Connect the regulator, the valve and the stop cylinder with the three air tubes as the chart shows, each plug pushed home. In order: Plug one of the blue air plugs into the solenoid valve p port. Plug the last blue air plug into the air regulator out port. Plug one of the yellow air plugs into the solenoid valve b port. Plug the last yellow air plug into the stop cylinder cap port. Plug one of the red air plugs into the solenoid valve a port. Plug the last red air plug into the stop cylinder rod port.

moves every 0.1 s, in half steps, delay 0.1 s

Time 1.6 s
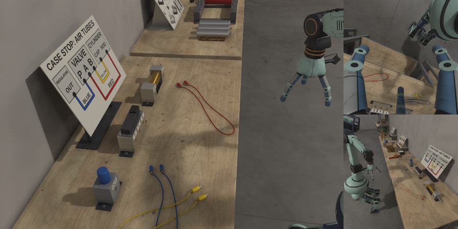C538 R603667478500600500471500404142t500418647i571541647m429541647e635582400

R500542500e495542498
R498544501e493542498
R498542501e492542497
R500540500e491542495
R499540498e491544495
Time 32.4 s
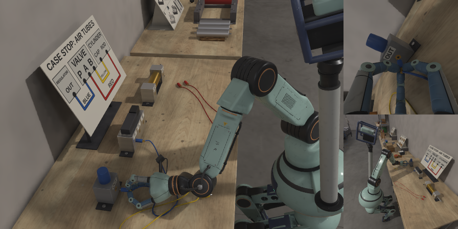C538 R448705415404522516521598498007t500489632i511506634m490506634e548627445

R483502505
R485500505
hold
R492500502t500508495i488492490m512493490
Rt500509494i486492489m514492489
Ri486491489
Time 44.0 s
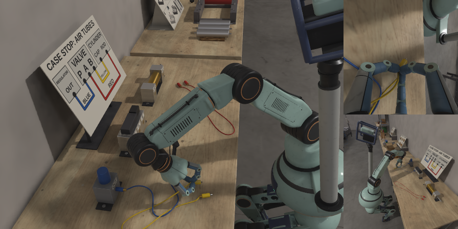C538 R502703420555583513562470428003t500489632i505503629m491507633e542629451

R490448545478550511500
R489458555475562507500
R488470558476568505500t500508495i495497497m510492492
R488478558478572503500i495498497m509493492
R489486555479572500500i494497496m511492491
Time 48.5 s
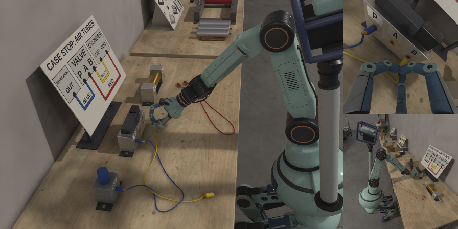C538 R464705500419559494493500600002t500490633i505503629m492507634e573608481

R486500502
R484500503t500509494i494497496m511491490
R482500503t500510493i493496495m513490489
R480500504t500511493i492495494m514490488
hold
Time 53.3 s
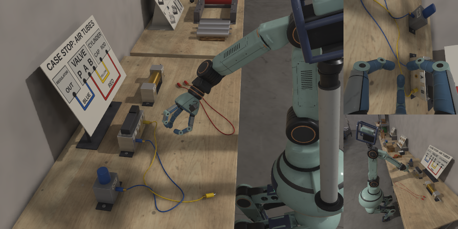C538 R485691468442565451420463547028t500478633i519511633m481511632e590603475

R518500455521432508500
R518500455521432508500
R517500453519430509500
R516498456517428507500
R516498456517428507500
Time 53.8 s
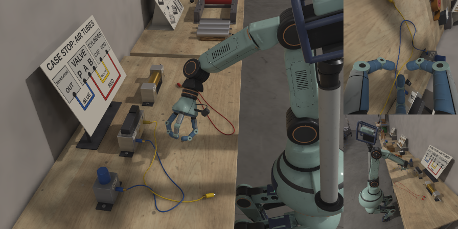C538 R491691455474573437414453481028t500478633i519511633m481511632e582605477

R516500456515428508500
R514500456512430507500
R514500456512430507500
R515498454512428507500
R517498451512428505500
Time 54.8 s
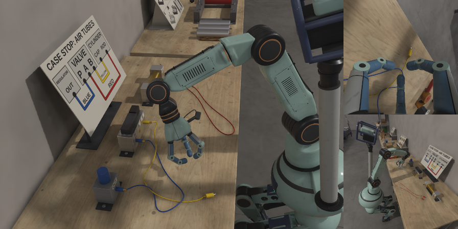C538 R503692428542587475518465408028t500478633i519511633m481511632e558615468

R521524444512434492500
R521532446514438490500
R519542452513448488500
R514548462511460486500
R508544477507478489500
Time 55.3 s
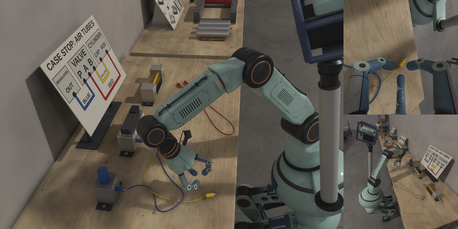C538 R508703416555583509557471423028t500478633i519511633m481511632e546626452

R505532488504492493500
R503520495
R501512498501500498500
R502506499
R500504500
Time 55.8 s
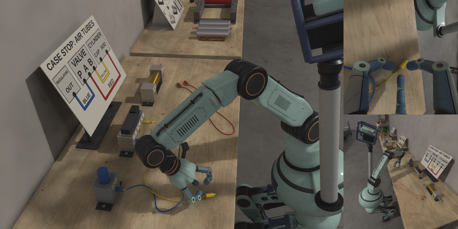C538 R509707415558581512557470424028t500478633i519511633m481511632e543629449

R500502500
hold
hold
R510514493500496500500
R521526485500494500500
R520528484500494500500
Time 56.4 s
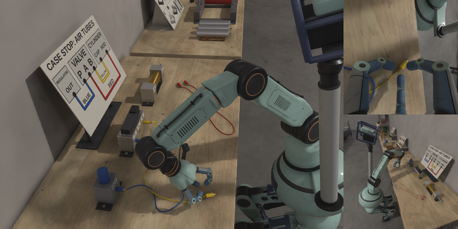C538 R510709414557581513559470425028t500478633i519511633m481511632e544629448

R515524487500494500500
R509518495
R504514499
hold
Rt500504500i496497500m504498500
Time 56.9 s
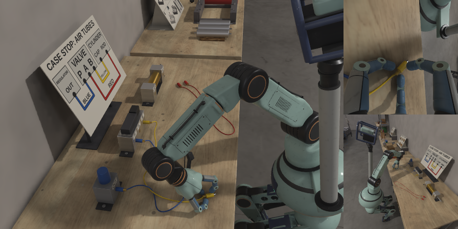C538 R513714412557581515561471426027t500479632i519511633m481511632e544630447

hold
Ri496497500m504497500
Rt500504501i495498500m503497501
Ri495498500m503497501
Rt500504500i495498500m504497500
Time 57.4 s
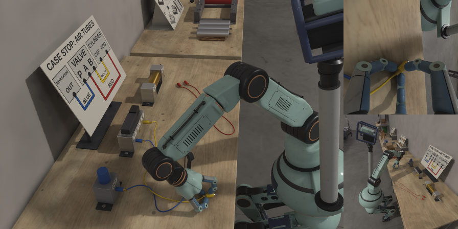C538 R513714412557581515561471426015t500484633i513508633m486509633e544630447

Rt500504500i501500500m504497500
Rt500505500i501501500m500499500
Rt500501499i497498498m502498498
Rt500502497i493496496m504496496
hold
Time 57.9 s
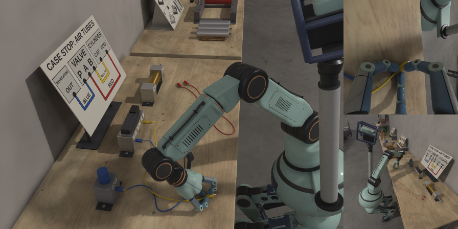C538 R513714411557581515561470427012t500487633i513508632m488508633e544630447

Ri494497497m504497497
Ri496498499
R500500500i498499500
R500496500
R500492500
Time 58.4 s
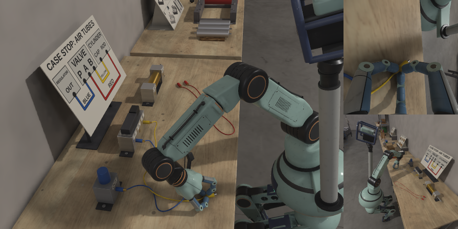C538 R513714411557581515561470427009t500487631i510506631m489507632e544630447

R500486500i498499500m505497497
R500476500t500503499i496498498
R500466500m504497498
R500468500t500504498i496497497m505496496
R500478500t500505497i496497497m506496495
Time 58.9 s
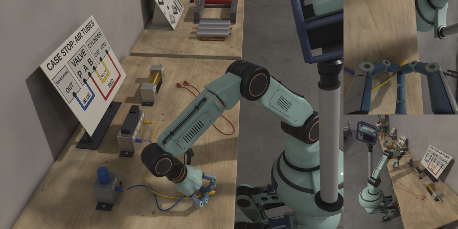C538 R513707411557581515561470427004t500488632i506504629m491506632e545628448

R500490500t500506497i496498499m507495495
Rt500506497m507494495
hold
Rt500506496m507493494
Ri498499499m507493493
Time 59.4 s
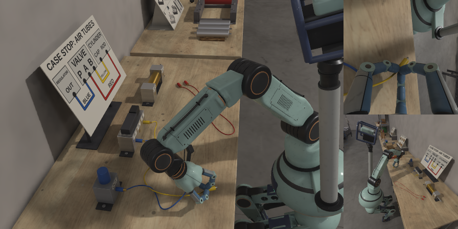C538 R513706411557581515561470427002t500489632i505503629m491506632e546628448

R499490504499502502500
R497470511495506506500
R496454528492514509500
R494446548491528511500
R492450565489542512500t500506495i499500500m507492492
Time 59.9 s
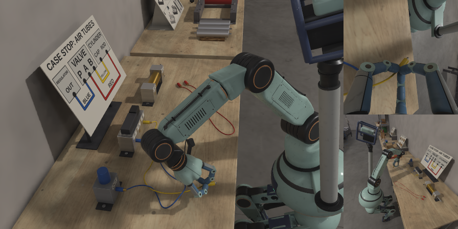C538 R512699416554584507556470423002t500489632i505503629m491506632e552620456

R491462576491550511500
R489476581492556509500
R489488583493560504500
R489494583493562504500t500507496i494497497m510494493
R490498578495564504500t500508495i493496496m511493492
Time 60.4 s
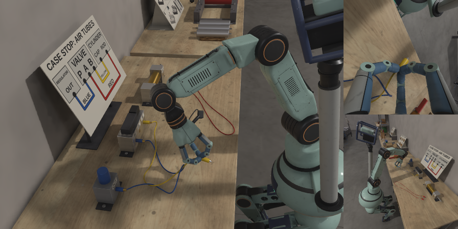C538 R509691436541587474513466407003t500489632i505503629m491506632e566610472

R491500576495566504500t500509494i492495494m512492490
R491500576495566506500t500510494m513492490
R493500575495566506500i492496494
R492500571495568504500i492496495
R494500569495568504500
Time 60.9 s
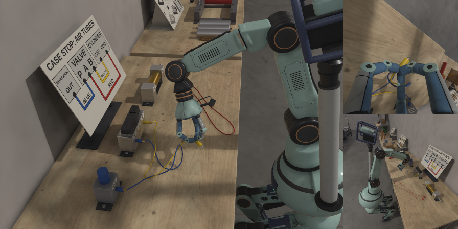C538 R506691457512586450457459420001t500490633i504502629m492506633e580605477

R494502569497568505500
R494502569495568506500
R494500569495566506500
R494500569495566504500
R492500571493568504500
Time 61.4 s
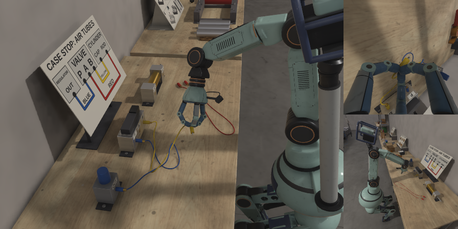C538 R503691478471582450417453470001t500490633i504502629m492506633e591602474

R492502571492568507500
R492502571492566507500
R492500571492564507500
R491502574491564505500
R489502576489564505500t500510493i491495494m513491489
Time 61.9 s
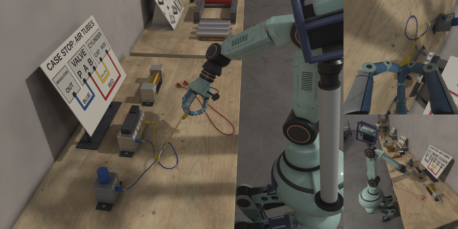C538 R500691497443576468418448523001t500490633i504502629m492506633e595602470

R488500579490562507500
R489500581490560507500
R489502581488558508500
R486502579490552507500
R484502580490550507500
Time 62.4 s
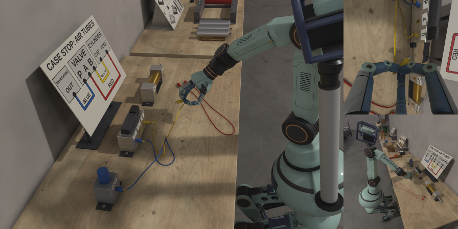C538 R496691523427569499452450572001t500490633i504502629m492506634e593602470

R482504579490546507500
R477508578489542505500
R471518571489536505500
R465526563490530503500
R459534550492522500500
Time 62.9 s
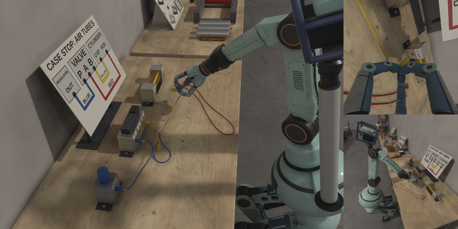C538 R490695544428566519484458589001t500490633i504502629m492506634e583604479

R455540537492512500500
R457540525494506500500
R467534514498500499500
R476522505499498498500t500509494i493496495m512492490
R486512502t500508494i494496496m511493491
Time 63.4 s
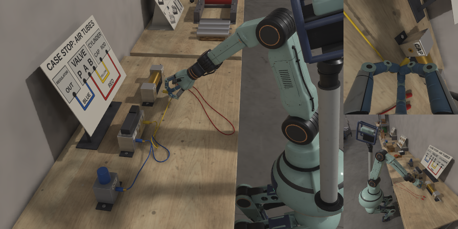C538 R480704550429568519489463592001t500490633i504502629m492506634e572609489

R492508500t500508495i494497497m510493492
R496504501
R498502501500498500500
hold
hold
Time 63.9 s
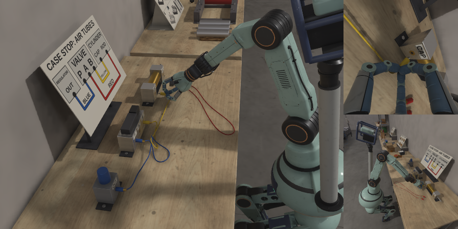C538 R479706550430568518488463592001t500490634i504503630m491506634e571610490

hold
R489496499497500490500
R482494501496502480500
R482496503498502486500
R487498504
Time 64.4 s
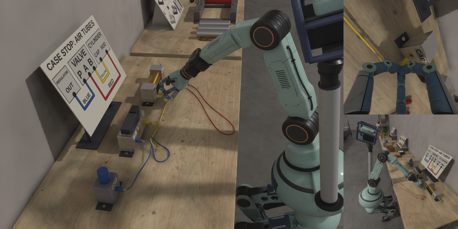C538 R476705551436575517486466593001t500490634i504503630m491506634e570611491

R488500502
R486500502
R486500502
R484500503t500509493i493496495m512493490
R482500501t500510493i492495494m514492489
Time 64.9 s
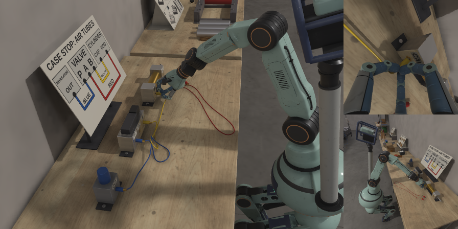C538 R473705551436575517486466593001t500489634i504502630m491505634e568612492

R482500501t500511492i491495493m515491488
R484500503
R488500502500500500500
hold
hold
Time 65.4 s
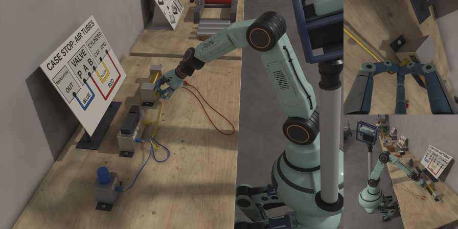C538 R472705551437575517486467593001t500489634i503502629m490505634e567612492

R494500500
R498500501
R500502500
R504502499
hold
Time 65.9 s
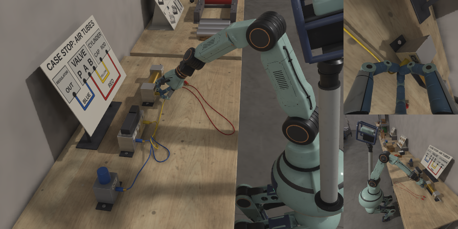C538 R472705551436575517486466593001t500490634i504502630m491506634e567612492

Rt500509494i494497496m512493491
hold
Ri494496495m512492490
Ri494496496m511492491
hold
Rt500507495i496497497m510493492
R500500500t500500497i503501500m503498495
Rt500493498i511506502m495502497
Rt500490499i513507502m492504498
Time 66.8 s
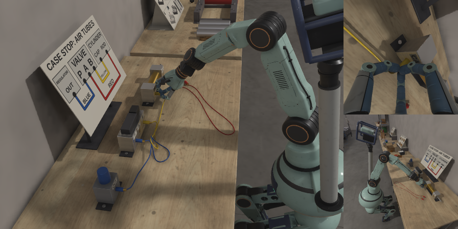C538 R472705551436575517486466593007t500487632i509505631m490507632e568612492

R506496498t500490500i512507502m491504499
R512486498t500493501i509505502m492504501
R516478497t500497500i504503501
R520474496m498501501
R524466495
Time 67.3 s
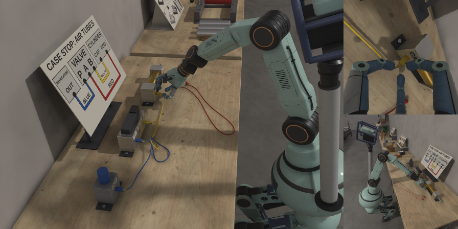C538 R476701550436575517486466593028t500478633i519511633m481511632e571610489

R527456494
R528458496
R522468496
R512482498
hold
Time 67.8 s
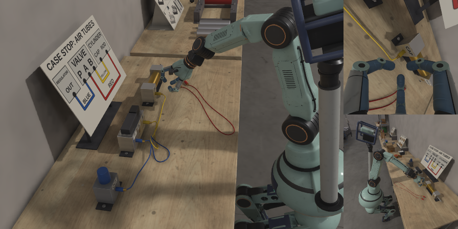C538 R482692549436575517486466593028t500478632i519511633m481511633e578606484

hold
hold
R506498513505498496500
R513498523515492493500
R516500526529476487500
R516500525542460479500
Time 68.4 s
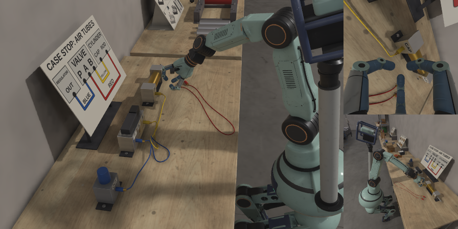C538 R484691553438576520479459589028t500478632i519511633m481511633e578606484

R514500525547452475500
R511500524548448473500
R510498520548446473500
R512498519548446471500
R512500519547446469500
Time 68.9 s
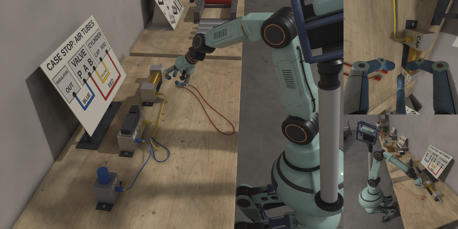C538 R488691559446579528433439543028t500478632i519511633m481511633e577607485

R510502518545446470500
R509502516543446468500
R509502516542446466500
R509504516542446466500
R509506516540446467500
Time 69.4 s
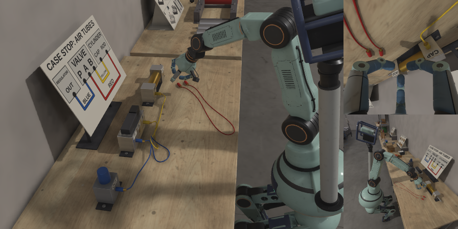C538 R491692565455581537411464471028t500478632i519511633m481511633e577607485

R509506516540444465500
R509506516539444463500
R509506516538444461500
R509506516538444459500
R509508516536444460500
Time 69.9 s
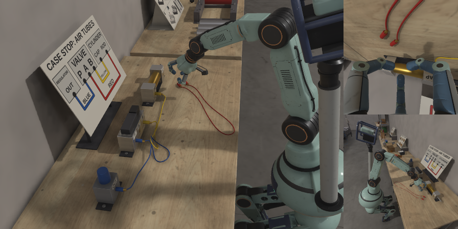C538 R494694569461581544433508426028t500478632i519511633m481511633e575608487

R508512514534444461500
R509514516534444459500
R509516516533446457500
R509518516531446457500
R508520514529446458500
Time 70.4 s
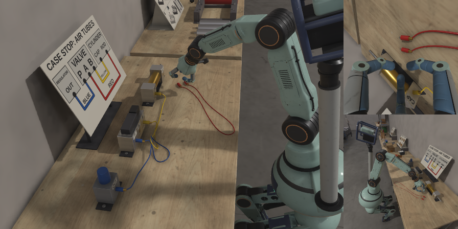C538 R496697574468580551491551415028t500478632i519511633m481511633e573609488

R508526514524454461500
R508532514516466468500
R507532510506480479500
R504528507500496492500
R504520505499502496500
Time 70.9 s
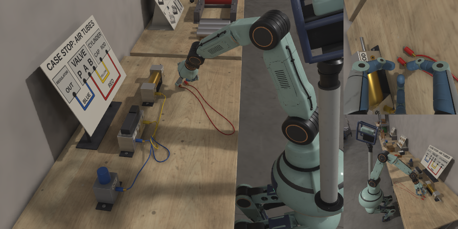C538 R499705577474580554534560427028t500478632i519511633m481511633e569611492

R501512504
R501506502
R500504500
hold
hold
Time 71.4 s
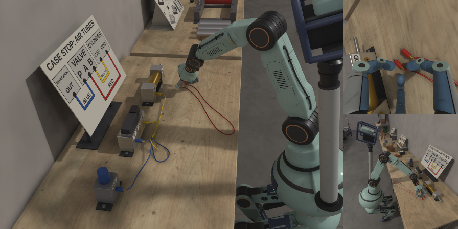C538 R499708578475581554534559427028t500478632i519511633m481511633e568612493

hold
R489512505498498501500
R478526509
R480530508500498500500
R485524507
